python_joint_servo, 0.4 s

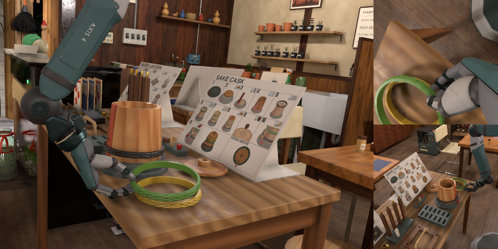R joints -4 91 118 -71 172, 440 14 50, 97 15 -20, -18 -13 -98, 9, tips 18 49 121, 21 75 127, 4 71 127. Torso joints 890. Base. Camera 360 -691 323, 26 94 -20, 96 -25 9
arm.servo_j([-0.064, 1.590, 2.063, -1.242, 2.993])
arm.gripper.move(0.009)
arm.move_thumb(0.018, 0.049, 0.121)
arm.move_index(0.021, 0.075, 0.127)
arm.move_middle(0.004, 0.071, 0.127)
torso.move(0.890)
base.move(0.000, 0.000, 0.000)

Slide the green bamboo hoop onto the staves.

arm.servo_j([-0.067, 1.437, 2.229, -1.257, 2.984])
arm.gripper.move(0.000)
arm.move_thumb(0.015, 0.054, 0.119)
arm.move_index(0.020, 0.063, 0.124)
arm.move_middle(0.004, 0.067, 0.126)
